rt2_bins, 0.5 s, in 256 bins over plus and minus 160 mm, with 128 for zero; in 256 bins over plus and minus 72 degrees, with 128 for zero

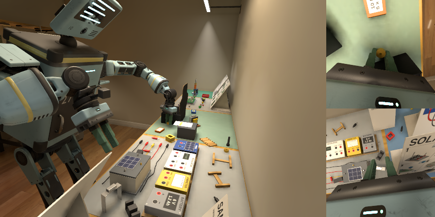R 452 -291 243, 56 -4 -83, 0 -100 5, 27. L 436 505 29, 0 0 -100, -81 59 -1, 25. Base. Camera 718 -717 505, -25 93 -29, 96 27 5

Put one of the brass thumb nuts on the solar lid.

0 128 128 128 128 128 128 193 128 65 156 128 128 148 255 128 128 128
